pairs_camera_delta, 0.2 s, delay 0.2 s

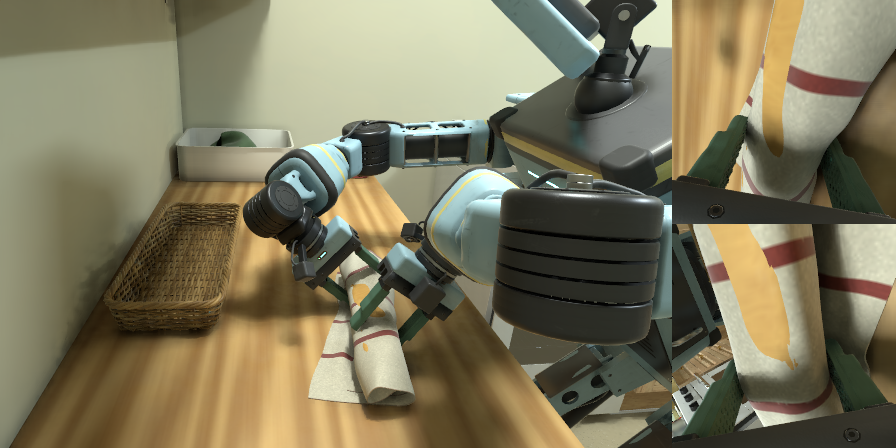R 52 105 791, 71 61 35, -69 69 21, 63. L 58 153 671, -60 76 23, 79 53 31, 60. Base. Camera 429, 5 -93 -37

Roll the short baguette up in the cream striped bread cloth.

R: position x=-10 y=-10 z=-5 rotation rx=-0.9 ry=-3.1 rz=+7.6 grip=+29 | L: position x=+0 y=+0 z=+0 rotation rx=+1.4 ry=+2.8 rz=-7.6 grip=-8
